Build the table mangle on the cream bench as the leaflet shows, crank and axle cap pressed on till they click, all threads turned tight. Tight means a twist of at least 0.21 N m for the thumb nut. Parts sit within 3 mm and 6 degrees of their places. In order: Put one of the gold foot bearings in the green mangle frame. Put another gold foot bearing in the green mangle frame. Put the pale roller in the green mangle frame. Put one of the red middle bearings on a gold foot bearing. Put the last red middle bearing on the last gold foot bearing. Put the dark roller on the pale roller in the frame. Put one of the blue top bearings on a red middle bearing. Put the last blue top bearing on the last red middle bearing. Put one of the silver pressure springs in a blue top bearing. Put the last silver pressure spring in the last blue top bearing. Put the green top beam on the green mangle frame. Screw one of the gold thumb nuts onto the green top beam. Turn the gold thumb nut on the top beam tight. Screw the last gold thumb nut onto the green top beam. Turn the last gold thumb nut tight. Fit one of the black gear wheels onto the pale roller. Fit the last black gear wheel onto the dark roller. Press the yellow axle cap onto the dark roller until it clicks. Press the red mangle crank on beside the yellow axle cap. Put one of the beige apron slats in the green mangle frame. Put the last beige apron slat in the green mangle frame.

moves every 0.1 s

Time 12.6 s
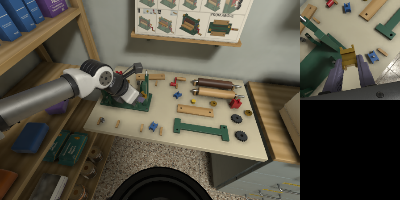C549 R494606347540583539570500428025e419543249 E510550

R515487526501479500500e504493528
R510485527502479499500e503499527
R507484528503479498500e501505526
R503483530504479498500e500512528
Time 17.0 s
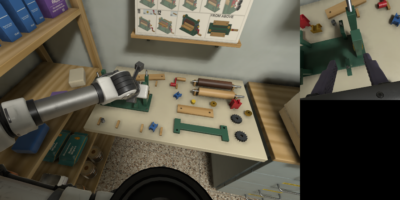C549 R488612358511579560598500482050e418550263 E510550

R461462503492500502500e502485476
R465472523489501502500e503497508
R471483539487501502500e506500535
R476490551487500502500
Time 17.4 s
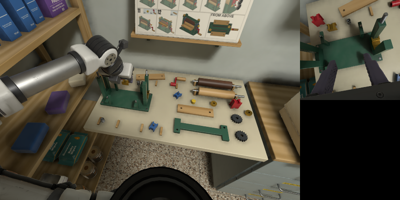C549 R475601369509588546598500481050e420545262 E510550

R480495554488500503500
R481499555488500503500
R481505554487500503500
R481518549486500503500
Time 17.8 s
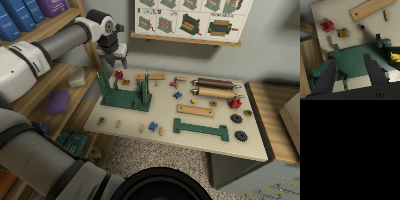C549 R467601390506595530598500480050e427545286 E510550

R482531543486501504500
R484545531486501504500
R488554520487500503500
R491560510488500503500
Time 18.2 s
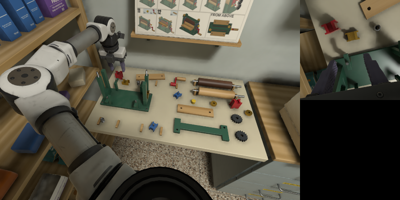C549 R462619402503599511598499479050e438554306 E510550

R494560506490500503500
R502553508492500503500
R511541513494500502500
R516523515496500501500
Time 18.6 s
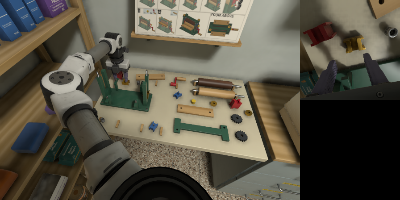C549 R464638406501600500598499479050e446566317 E510550

R515510513
R509501508500500501500
hold
hold
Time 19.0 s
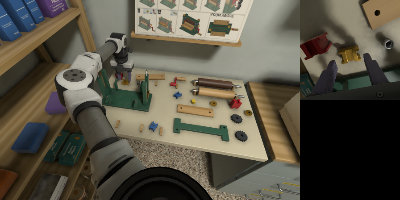C549 R467639409500600499598500479050e451568321 E510550

hold
R500500500
hold
R500505500
R501513500
R501519499
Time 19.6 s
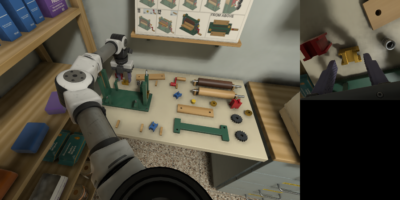C549 R467641409500600499598500479050e451569321 E510550

R501519499
R500514500
R500507500
hold
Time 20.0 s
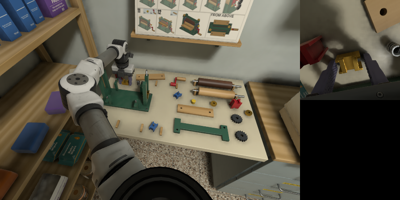C549 R467647409500600499598500479050e452572322 E510550

hold
R500500500500500499460
R500500500500500499460
R500500500500500500460
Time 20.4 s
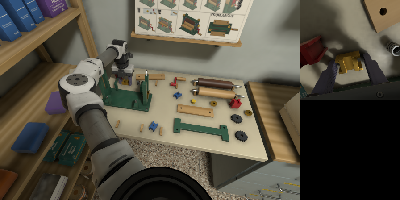C549 R467647409501600499598499479042e452572321 E510550

hold
R500500500500500500490
R500500500500500500490
R500500500500500500490
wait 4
R500488500
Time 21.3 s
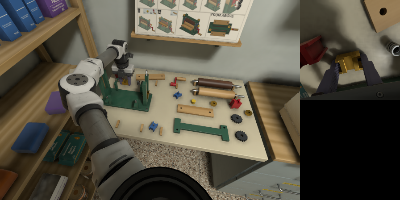C549 R467647409500600499598499479039e452572321 E510550

R498478500
R489477502
R482482503
R486473500
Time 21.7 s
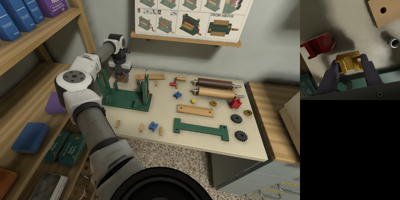C549 R464639409500600499598500479039e451569321 E510550

R497458494
R505449482500497500500
R507453470500493500500
R503467457500488500500
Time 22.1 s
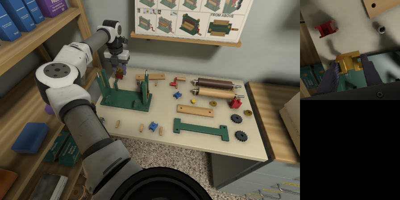C549 R464622403500600499599500483039e445558315 E510550

R497480447500485500500
R493489441499482499500
R493493439499481499500
R494496440499481499500
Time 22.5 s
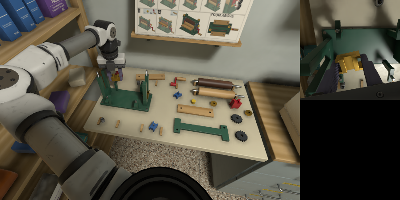C549 R462616381500600500600500506039e432548296 E510550

R497499441499480500500
R502505447499479500500e483491458
R507512454499479500500e483507466
R513520463500479499500e486513475
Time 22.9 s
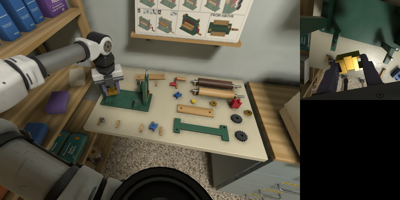C549 R462617359499600499594501533039e424545279 E510550

R518525470500479499500
R523529476500479500500
R525532479500479500500
R527534481500479500500
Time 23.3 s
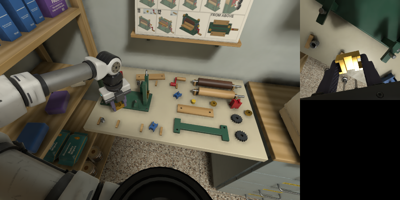C549 R470629349500600499581501559039e422547275 E510550

R525534483500480499500
R519535487500485500500
R512534492500491500500
R505526497500496500500
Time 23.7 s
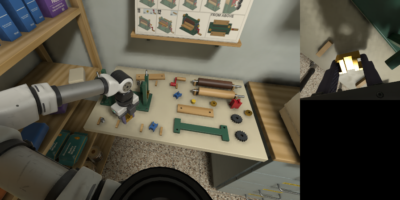C549 R478643343500600499566501575039e422552279 E510550

R502516499500499499510
R500506500500500500509
hold
hold
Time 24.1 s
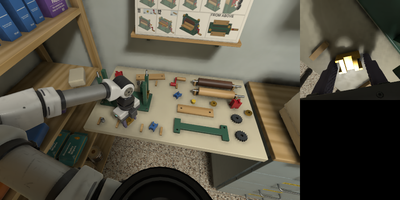C549 R478647343500600499565500576049e422554281 E510550

hold
hold
hold
hold
R500488500501501500500
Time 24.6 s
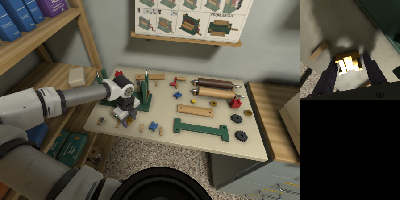C549 R478647343500600499566501576048e422554281 E510550

R500477500502504500500
R500477501505509500500
R500487501507515500500
R499496501509518500500
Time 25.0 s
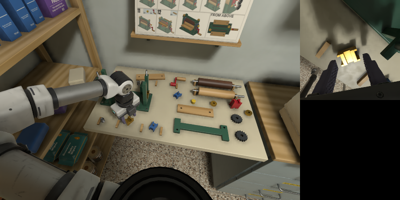C549 R478639343500600507576495565048e422550276 E510550

R500499502509519500487
R500499502509519500500
R500499502509519500500
R500499501510518500500
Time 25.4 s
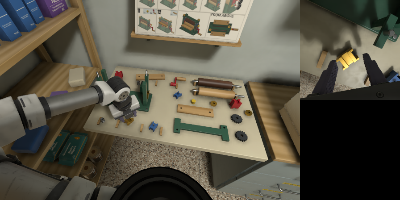C549 R478639344504598519590488541046e419551270 E510550

R500499501510518500500
R501499501510518500500
R501499502509519500500
R501499501509519500500
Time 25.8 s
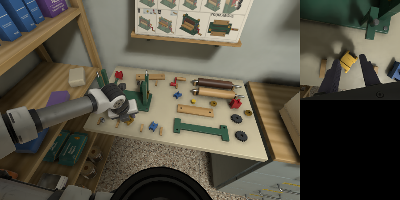C549 R479639344511595530598484515035e417553262 E510550

R500499501509518501500
R500499501510518500500
R501498501510518500500
R501498500509519500500
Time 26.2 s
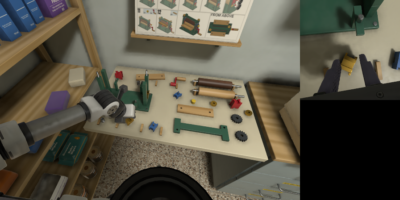C549 R479638345519590539598484488035e416556254 E510550

R501499500509519500500
R501499501509518500500
R501499500510518500500
R501498500510519500500
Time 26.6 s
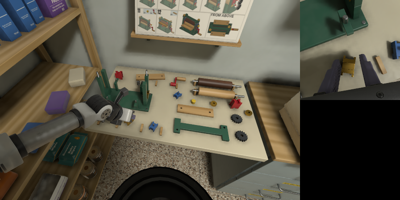C549 R479638345530585544591488461035e415559248 E510550

R501498500509519500500
R500497499510518501500
R498497497511517502500
R494500494509513502500
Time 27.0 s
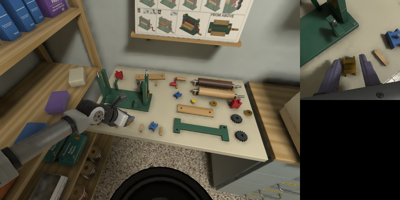C549 R479636344540579547579496439035e415564241 E510550

R491503493507509502500
R493504495
hold
hold
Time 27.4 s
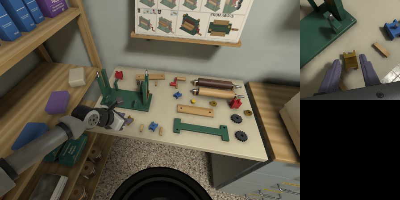C549 R477637343542577548575500434035e415567236 E510550

R500509500
R500518500
R500521500
R500517500
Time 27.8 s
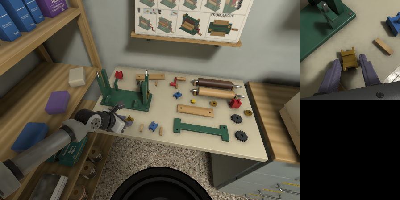C549 R477644343542577548575499434035e415570237 E510550

R499510500
hold
hold
R501500500500500500465
hold
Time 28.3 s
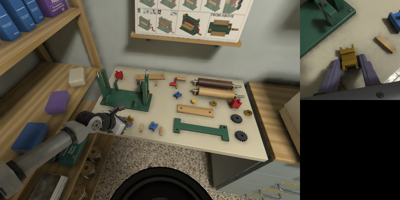C549 R477645343542577548576500434035e415571237 E510550

hold
hold
hold
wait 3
R500492500
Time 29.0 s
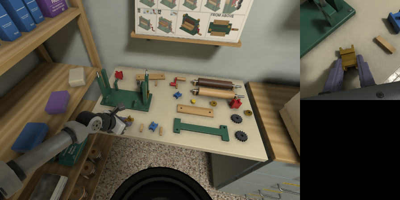C549 R477646343542577548576499434025e415571237 E510550

R499483502
R495470509500497500500
R489462518500494500500
R484457528500492500500
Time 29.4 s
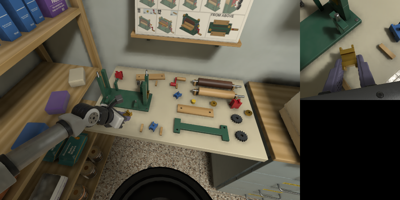C549 R475635346540577549578499437025e415565238 E510550

R480456535500490500500
R479456538500489500500
R478456538500488500500
R478456538500488500500
